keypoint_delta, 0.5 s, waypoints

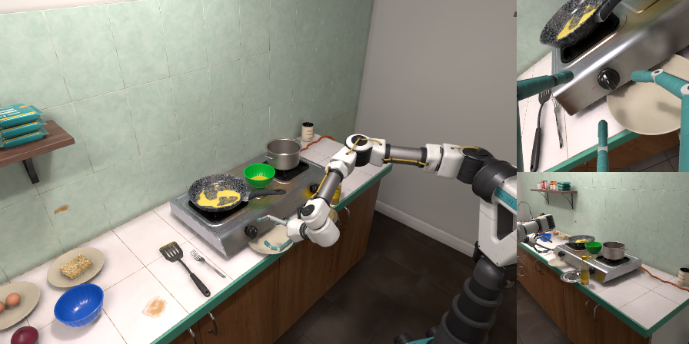R 27 903 1011, -61 50 61, 63 78 -1, 91, tips 0 -53 199, 45 26 200, -45 26 199. Base. Camera 1040, -1 54 84, 100 1 0

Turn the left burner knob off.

R527436472490487501514515500t500492500i508504500m492504500 B500500500
